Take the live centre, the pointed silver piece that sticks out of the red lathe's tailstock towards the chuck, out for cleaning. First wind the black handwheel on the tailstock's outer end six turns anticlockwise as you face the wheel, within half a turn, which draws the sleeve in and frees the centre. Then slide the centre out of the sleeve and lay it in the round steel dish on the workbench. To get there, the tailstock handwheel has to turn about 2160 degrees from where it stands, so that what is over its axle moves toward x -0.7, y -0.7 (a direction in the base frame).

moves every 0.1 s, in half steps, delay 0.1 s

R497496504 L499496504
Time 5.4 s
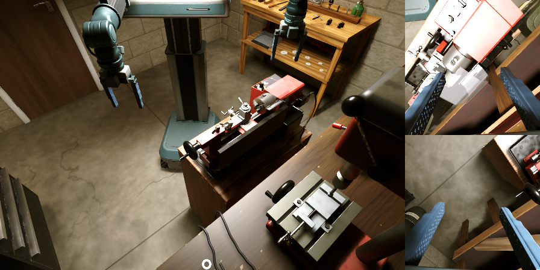C549 R436625394500600500599500489080e432562419 L581625456500600500599500489080e565562476

R491496502 L494496499500502498500
R482496501500502500500 L485496491501504496500
R462498499500506500500 L470496476502506490500
R439498498500510500500 L455496461503510486500
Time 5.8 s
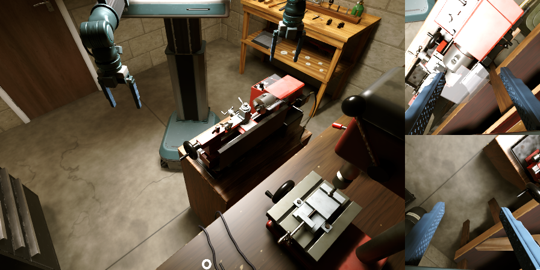C549 R432625393500600500599500487080e429562419 L578625453504600501599497486080e560562473

R419498499500514500500 L438494449501514482500
R404498500498516500500 L426492441502518478500
R398496503498516500500 L418488439501520476500
R395496506500516500500 L416486441498520477500
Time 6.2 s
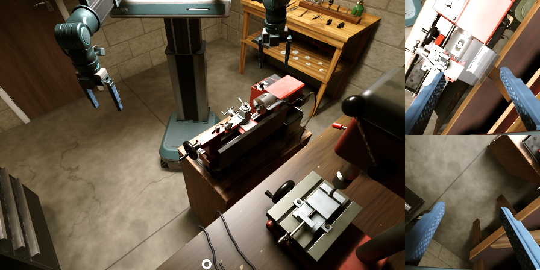C549 R413625393500600500597499476080e412562419 L563624440519598502595482474080e541562463

R396496511500518500500 L415486445494520478500
R398496513500518500500 L413484446494520478500
R406496514500516500500 L409482452492520478500
R416496514500514502500 L407480454492520480500
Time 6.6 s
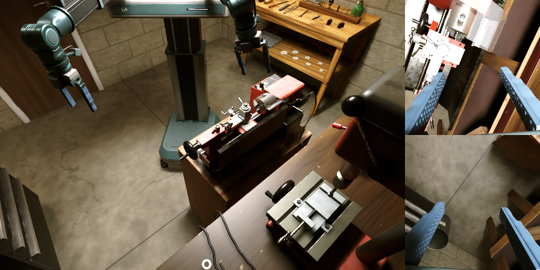C549 R391625395501600500593499464080e394562420 L545621428535593494585465461080e518562457

R436496514500510502500 L406480457489520482500
R457496510500506500500 L404478461489520482500
R478496506500504500500 L403476465487520483500
L402476469487522485500
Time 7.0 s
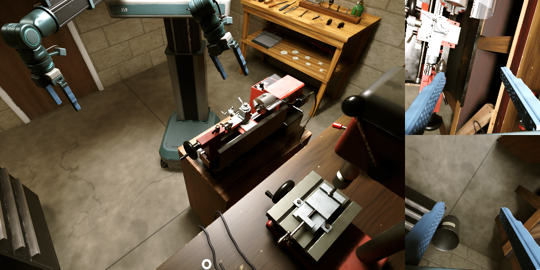C549 R381625396501600500591499458080e385562422 L524616419546587481573451453080e496562457

L399476472487522485500
L399474476486520487500
L398474482484520489500
L397472486484522489500
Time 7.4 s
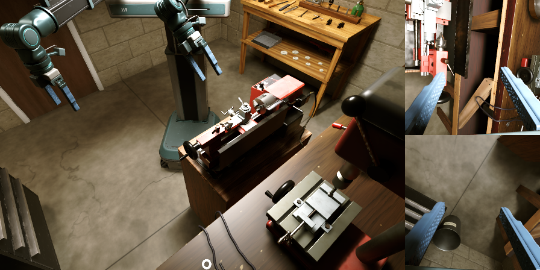C549 R381625396500600500591500458080e385562422 L502611413551579465560439448080e476562460

L396472490484522489500
L397472494483520491500
L403474498485520493500
L412476501487518495500
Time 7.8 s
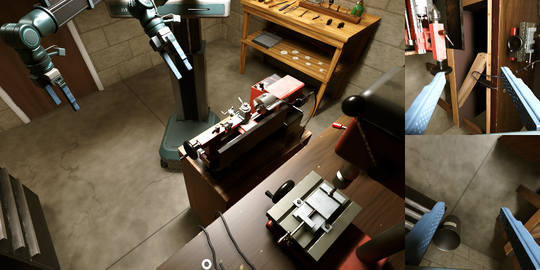C549 R381625396500600500591500458080e386562422 L480606411550570449546428448080e459562467

L434480504489514496500
L456486504492510498500
L479492504
hold
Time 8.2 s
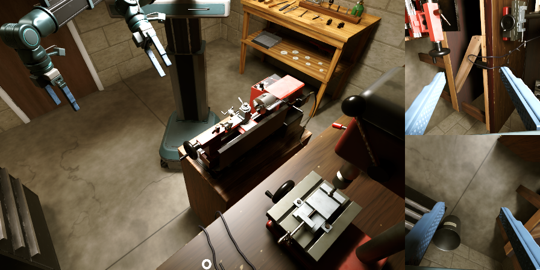C549 R381625396500600500591500458080e386562422 L469603411547566441541425449080e452562471

L500496502500500500500
hold
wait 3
L503498505
hold
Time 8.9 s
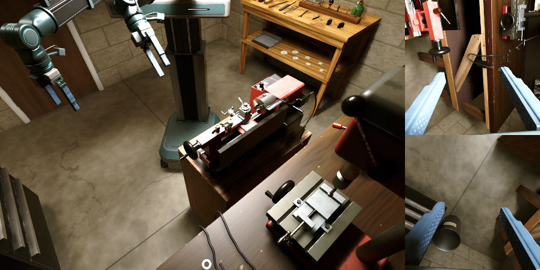C549 R381625396501600500591499458080e385562422 L469603412547566441541425449080e452562471

L503496505
hold
hold
hold
R500500502 L502502502
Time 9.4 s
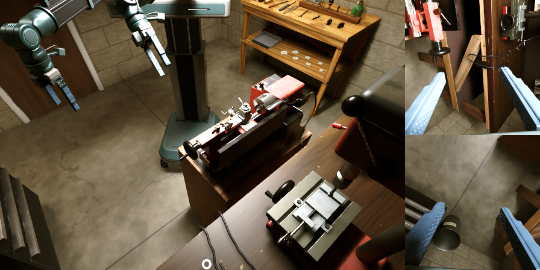C549 R381625396501600500591499458080e385562422 L469603412547566441541424449080e452562472

R502508502e500512500 L502510502e500512500
R502518502e500522500 L500518502e500522500
R502528502e500530500 L500526502e498530500
R500536502e500538500 L502534502e500538500
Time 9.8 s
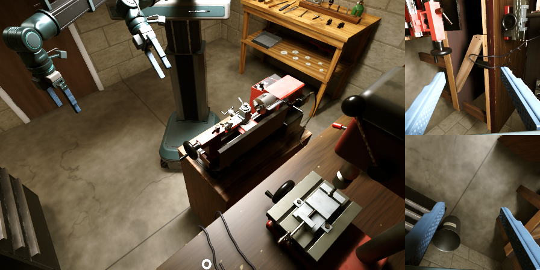C549 R381629396501600500591499458080e385566422 L469607412547566441541424449080e452566472

R500542502e500542498 L502542502e502542498
R502550502e500544498 L502550502e503544496
R502554502e500544500 L502554502e503544494
R502554502e500544498 L502552502e503544496
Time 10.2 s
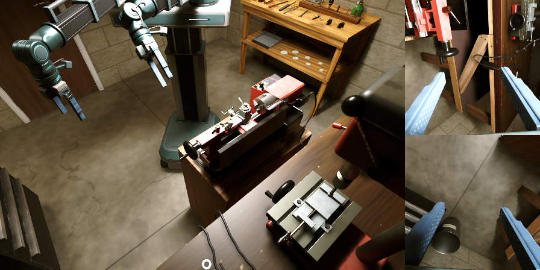C549 R381639396500600500591500458080e385576422 L469618412546567442542425448080e452576471

R502554502e500544498 L502550502e500544498
R502552502e500544498 L502546502e500544498
R502554502e500544498 L502548502e500544498
R500556502e500544498 L500548502e500544498
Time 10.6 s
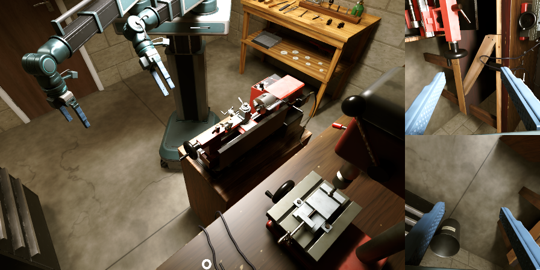C549 R381649396500600500591500458080e385586422 L469628412546567442542426448080e452586471

R500554502e500544498 L500548502e500544498
R500554502e500544498 L502548502e500544498
R502554502e500544498 L502548502e500544498
R502554502e500544498 L502548502e500544498
